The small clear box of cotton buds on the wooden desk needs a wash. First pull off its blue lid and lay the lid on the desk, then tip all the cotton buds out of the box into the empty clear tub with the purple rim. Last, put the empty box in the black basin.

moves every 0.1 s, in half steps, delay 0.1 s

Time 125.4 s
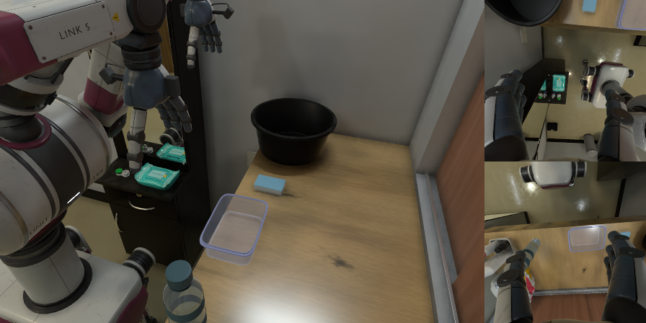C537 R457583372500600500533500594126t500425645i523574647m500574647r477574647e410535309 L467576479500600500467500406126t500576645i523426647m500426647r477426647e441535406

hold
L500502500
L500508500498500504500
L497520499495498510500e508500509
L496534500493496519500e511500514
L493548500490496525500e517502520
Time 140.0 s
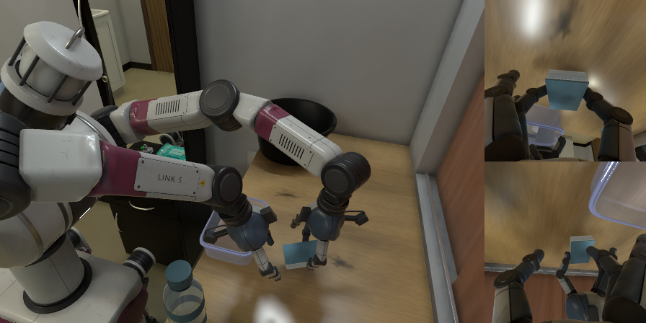C537 R511643353547588503493500600068t500456645i523603629m500542646r477598633e427552312 L534654362482598500502501400049t500535644i523423645m500468646r477420645e486588414

L507542467499494498500
L504532483
L501522494
R500502500 L501518497
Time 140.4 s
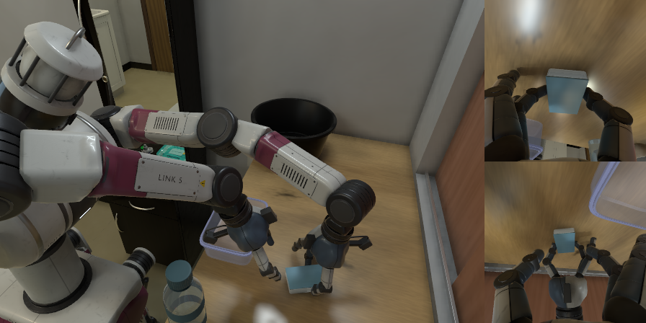C537 R511643353547588503493500600068t500456645i523603629m500542646r477598633e427552312 L536663354482598500507501400049t500535644i523423645m500468646r477420645e485598404

hold
hold
hold
hold
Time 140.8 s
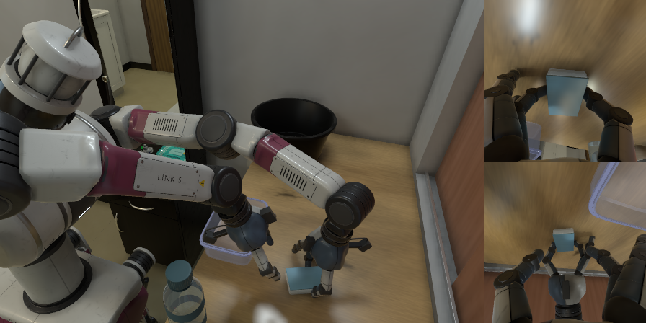C537 R511643353547588503493500600068t500456645i523603629m500542646r477598633e427552312 L536664354482598500507501400049t500535644i523423645m500468646r477420645e484599403

hold
R514504500e512514493
R529512501e525530484
R543528501e543552482
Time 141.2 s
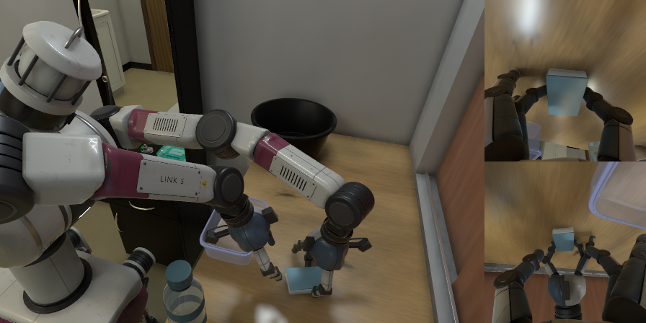C537 R513644353547588503493500600068t500456645i523603629m500542646r477598633e428553312 L536664354483598500507501400049t500535644i523423645m500468646r477420645e485599403

R549540502e547558492
R543554501e540552500 L502512499
R533556500499500498500e531542511
R522550501
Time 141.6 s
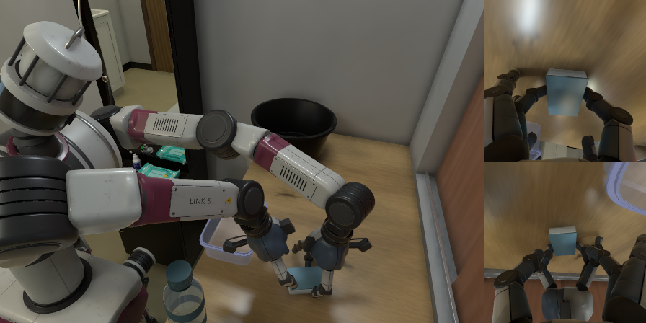C537 R521653353546589503493500600068t500456645i523603629m500542646r477598633e436564310 L536664354482598500507501400049t500534644i523423645m500468646r477420645e485599403

R514538500
R507524500
R504514500
hold
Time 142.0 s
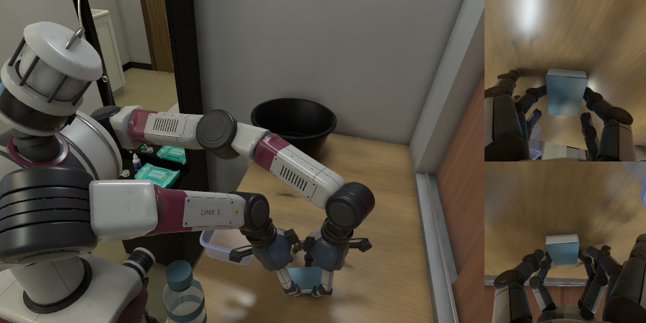C537 R524660354547588503493500600068t500456645i523603629m500542646r477598633e440569312 L536664354482598500507501400049t500534644i523423645m500468646r477420645e485599403

R502504499
hold
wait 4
R503502498
hold
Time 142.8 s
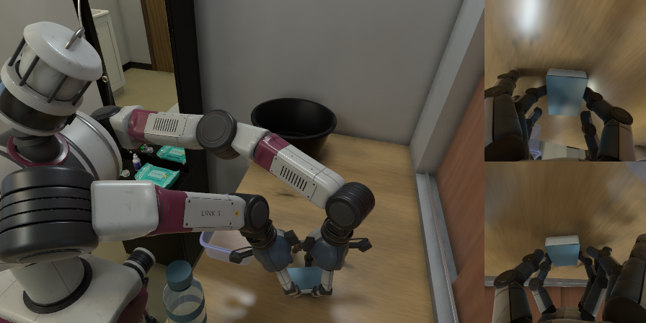C537 R524660354547588503493500600068t500456645i523603629m500542646r477598633e440570312 L536664354482598500507501400049t500534644i523423645m500468646r477420645e485599403

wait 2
R502504499t500505500m500495500r500504496
R502506499
Rt500505500m500495500
Rt500505500m500495500
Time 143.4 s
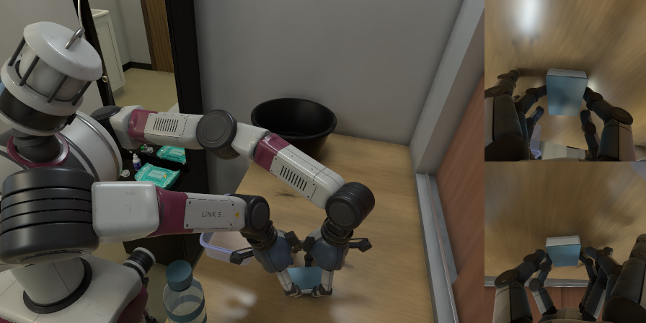C537 R524661353547588503493500600062t500459645i523603629m500539647r477598633e440570312 L536664354482598500507501400049t500534644i523423645m500468646r477420645e485599403

Rt500505500m500495500
Rt500500499m500495500
R501502502t500499500m500495500
Rt500499500m500495500
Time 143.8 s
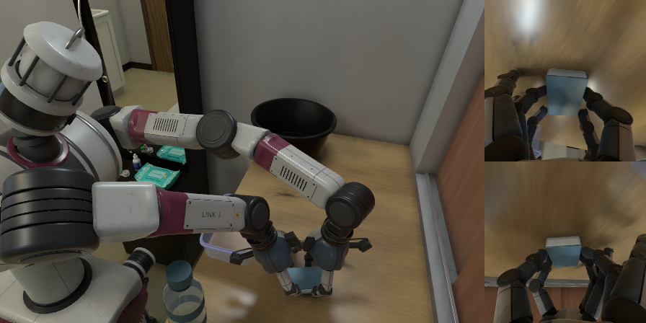C537 R524661353547588503493500600054t500462645i523603629m500533647r477598633e440570312 L536664354482598500507501400049t500534644i523423645m500468646r477420645e485599403

Rm500495500
R502502499t500506499i500499501m500493498r500504496
Rt500518497i500497503m500478493r500502499
Rt500528493i500493506m500464485r500498501
Rt500529492i500493506m500462484r500495504
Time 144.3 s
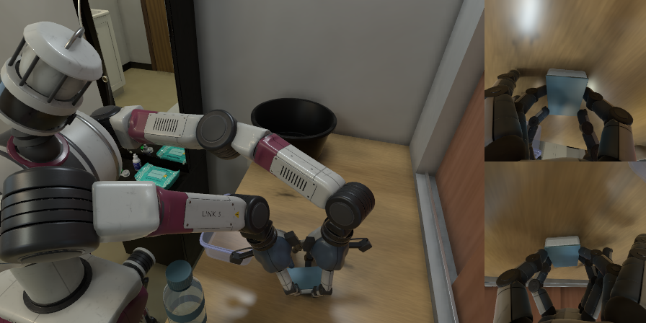C537 R524661353547588503493500600047t500463645i523601630m500528645r477598633e440570312 L536664354482598500507501400049t500534644i523423645m500468646r477420645e485599403

Rt500521494i500493506m500471488r500494505
Ri500494505m500471488r500493505
Rt500518495i500495504m500470487r500495503
Rt500519494i500496503m500469486r500497502
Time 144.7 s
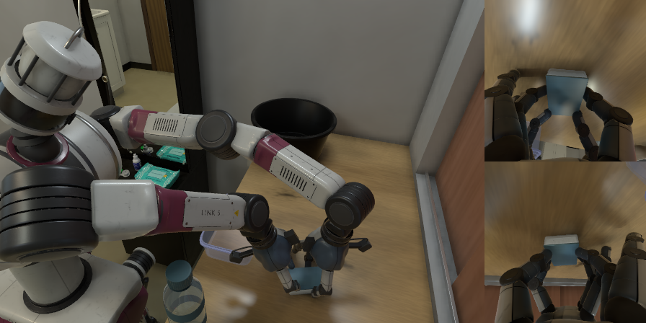C537 R524660354547588503493500600036t500470644i523593637m500523645r477591639e440570312 L536664353482598500507501400049t500534644i523423645m500468646r477420645e485599403

Rt500520494i500497502m500468485r500495503
R501504497m500467485r500494503
R501498497
R501492497i500499501r500496502
R502488496i500498501r500495502
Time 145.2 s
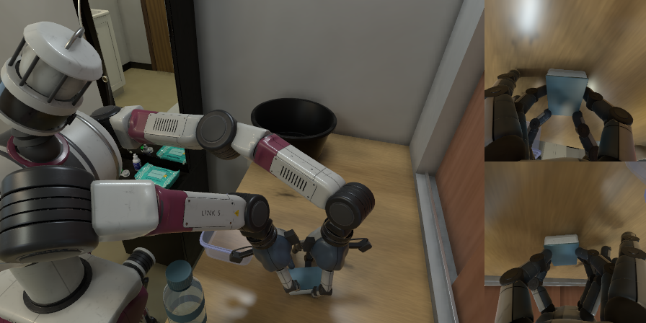C537 R524660354547588503493500600036t500470644i523589640m500523645r477584642e440569312 L536664353482598500507501400049t500534644i523423645m500468646r477420645e485599403

R502484499500502500500
R502488499t500521493i500500499r500495502
R503490501
R502490499
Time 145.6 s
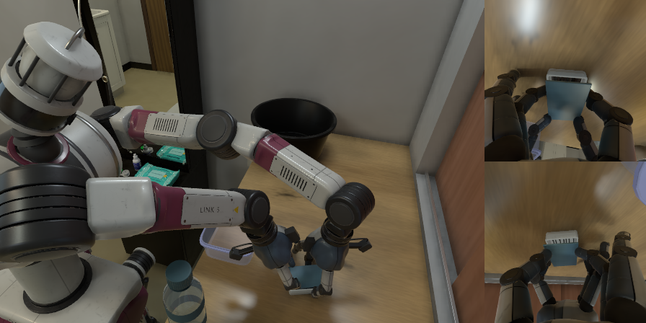C537 R524657353547588503494500600036t500469644i523584643m500523645r477580644e439568312 L536664353482598500507501400049t500534644i523423645m500468646r477421645e485599403

R503492501
R503492501
hold
hold
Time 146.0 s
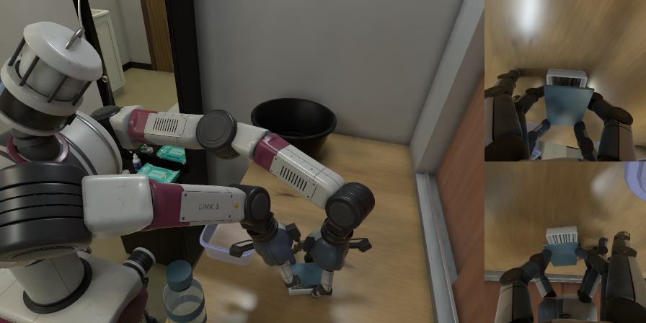C537 R524655353547588503494500600036t500469644i523584643m500523645r477578645e439567311 L536664353482598500507501400049t500534644i523423645m500468646r477421645e485599403

hold
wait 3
R500504500
hold
hold
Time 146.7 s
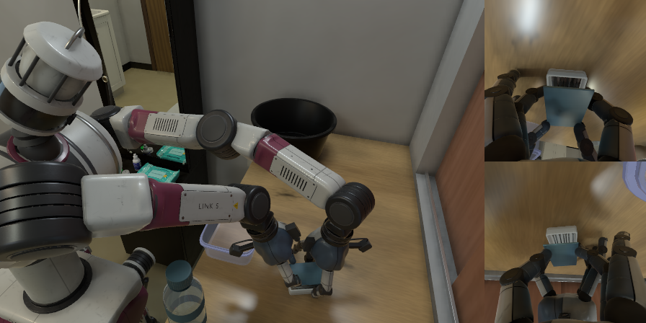C537 R524655353547588503494500600036t500469644i523584643m500523645r477578645e439567311 L536664353482598500507501400049t500534644i523423645m500468646r477421645e485599403

hold
R494488499 L502508499
R482474497 L503506501
R460458497 L504502500
R441454497e462456470 L506496501
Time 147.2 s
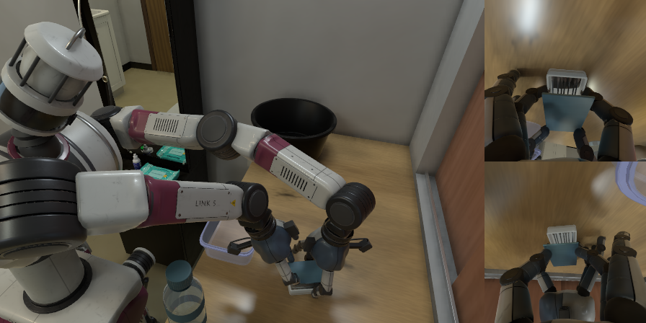C537 R522652353547588503494500600036t500469644i523584643m500523645r477578645e437565311 L536664353482598500507501400049t500534644i523423645m500468646r477421645e485599403

R429462495e463466452 L508482505
R426478495e466478443 L511464510
R440488495e476490451 L508446528
R460496497e489502464 L502436548
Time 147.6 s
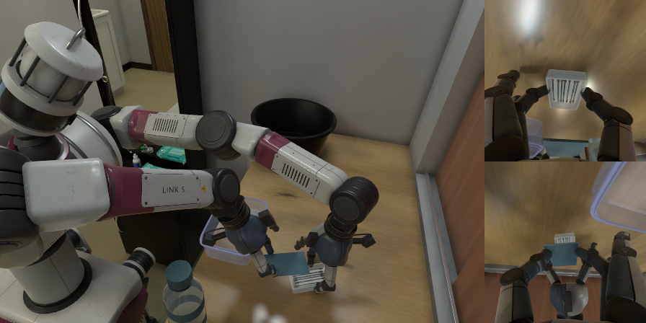C537 R509644352547588503494500600036t500469644i523584643m500523645r477578645e429557303 L538660354482598499507500400049t500534644i523423645m500468646r477421645e484598402

R481500500e500508481 L496434569
L490440582
L489450595e502442608
R504502500501504502500e509514492 L487460603
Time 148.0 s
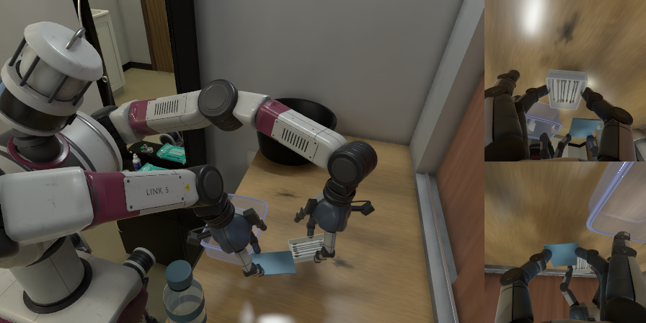C537 R503643352547588503494500600036t500469644i523584643m500523645r477578645e428557298 L537646367483599499506500400049t500534644i523423645m500468646r477421645e485584418

R517504497500516504500e519524497 L488468605
R529506493500530507500e530534507 L489474599
R541514493500542512500e542542525 L491480579
R550522492501550513500e546546542 L493486556
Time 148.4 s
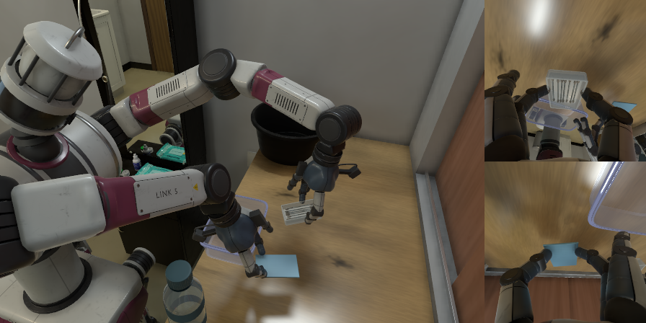C537 R506644351545590498505500600036t500469644i523584643m500523645r477578645e431561298 L534639388483599499507500400049t500534644i523423645m500468646r477421645e483575440

R550532490503550512500 L497496528
R542534492505544511500 L499498510501500502500
R527540495505528511500
R518550495506514513500
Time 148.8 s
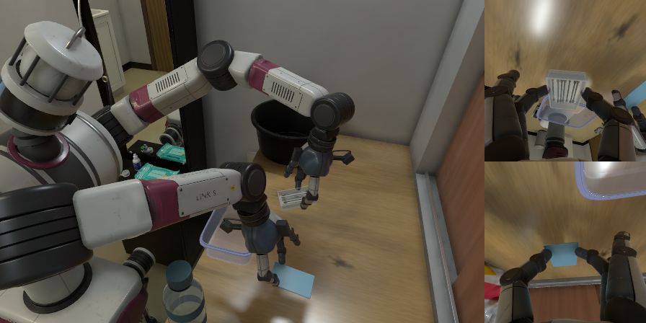C537 R516649349533593487539500592036t500469644i523584643m500523645r477578645e440571307 L533637396483598499507500400049t500534644i523423645m500468646r477421645e482573447

R511554495505506511500
R505548497504502510500
R502538499
R502528499
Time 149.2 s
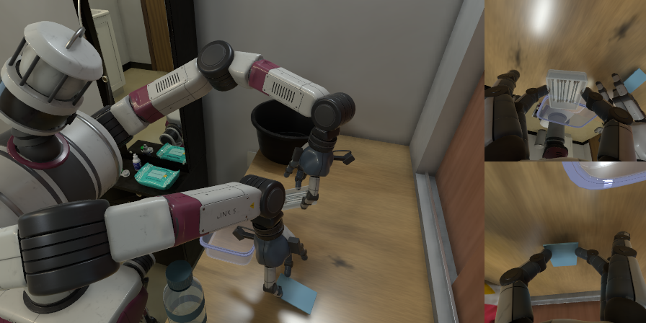C537 R518659349524596488545500589036t500469644i523584643m500523645r477578645e445579309 L533637396482598499507500400049t500534644i523423645m500468646r477421645e482573446

R502520499
R500512500
R500506500
Re503508493
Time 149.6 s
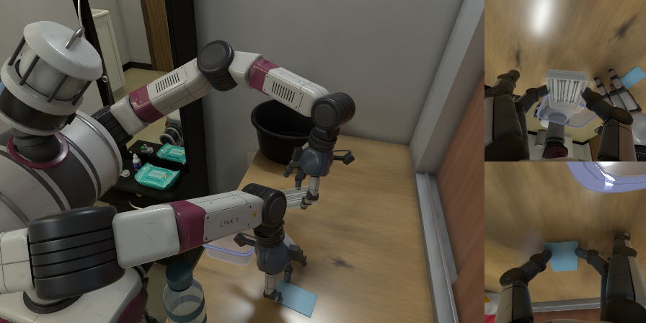C537 R518664348523596488545500589036t500469644i523584643m500523645r477578645e445581309 L533637396482598499507500400049t500534644i523423645m500468646r477421645e482573446

R500502500501500502500
hold
hold
Rt500518494m500472487r500502499 L491498496500508496500
